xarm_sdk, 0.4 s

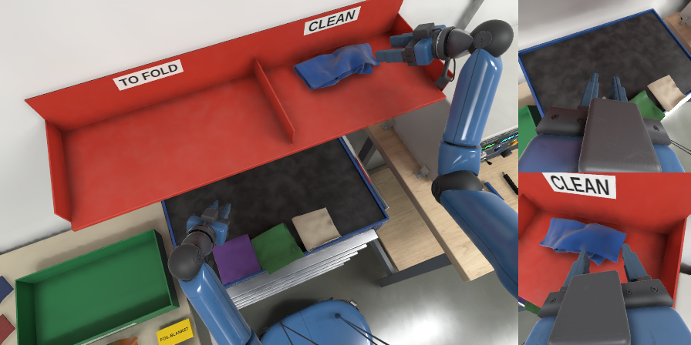R 714 -362 408, 74 36 -58, 43 -90 0, 60. L 557 179 184, 62 -48 -62, -61 -79 0, 24. Base. Camera 244 177 991, 42 -15 -90, -38 -93 -2
right.set_servo_cartesian([714.0, -362.2, 408.3, -179.7, -54.8, 25.5])
right.set_gripper_position(540)
left.set_servo_cartesian([557.5, 179.0, 184.3, 179.9, -51.7, -37.4])
left.set_gripper_position(220)
base.move(0.0, 0.0, 0.0)

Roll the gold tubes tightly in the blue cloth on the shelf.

right.set_servo_cartesian([702.4, -316.9, 391.4, -179.7, -54.8, 14.2])
right.set_gripper_position(663)
left.set_servo_cartesian([557.4, 179.8, 184.2, 179.8, -51.7, -37.3])
